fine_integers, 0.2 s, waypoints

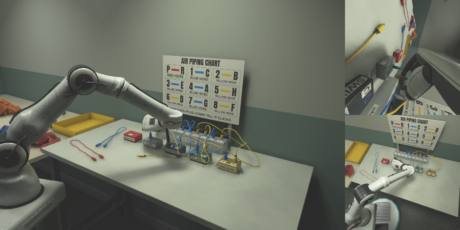R 660 -361 96, 88 0 -48, 0 100 -1, 0, tips 24 51 155, 26 79 157, 9 64 88, -14 61 79, -31 59 72. Base. Camera -599 -744 596, 93 22 -30, 24 -97 1
65980,-36118,9635,-74,20684,-78,0,2421,5092,15481,2594,7853,15689,920,6411,8834,-1417,6121,7904,-3112,5932,7165,0,0,0

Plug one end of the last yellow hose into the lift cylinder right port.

65765,-35889,8554,242,20831,454,34,2482,5921,15142,2742,7123,15333,917,6415,8826,-1440,6158,7879,-3047,5915,7165,21,-15,0
